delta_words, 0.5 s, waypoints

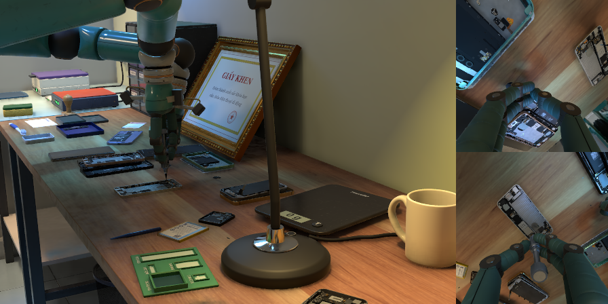R -139 317 1241, 1 100 0, 20 0 98, 4, tips 0 -10 145, 12 10 146, -12 12 146. L -161 357 1396, -20 95 -23, -34 -29 -90, 0, tips 0 6 145, 12 -4 146, -12 -3 146. Base. Camera 391, -1 25 97, 100 2 0

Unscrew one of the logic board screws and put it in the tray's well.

R away 3 tipaway 1 cw 33 close 4t500516492i500491496m500484493 L right 0t500498499i500502499m500502500 B500500500
